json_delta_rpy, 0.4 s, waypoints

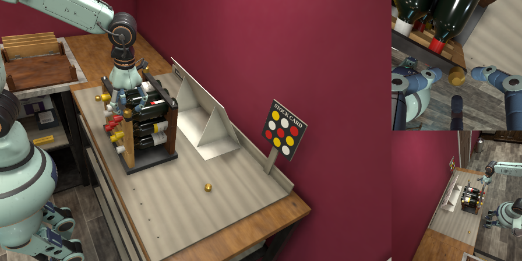R 353 -135 315, 0 1 -100, 1 -100 -1, 47, tips 0 -32 146, 28 16 146, -27 16 146. Base. Camera 121 -854 868, 44 62 -65, 86 -50 11

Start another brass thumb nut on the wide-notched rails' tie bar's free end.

{"arm": {"position": {"x": 37.2, "y": -24.9, "z": 12.4}, "rotation": {"roll": 0.1, "pitch": 0.1, "yaw": 8.7}, "grip": 0.34, "thumb": {"thumb_x": 0.0, "thumb_y": -0.1, "thumb_z": 0.2}, "index": {"index_x": 0.1, "index_y": -0.2, "index_z": 0.3}, "middle": {"middle_x": -0.4, "middle_y": -0.4, "middle_z": -0.6}}, "base": {"forward": 0.0, "left": -0.2, "turn_left": 0.0}}
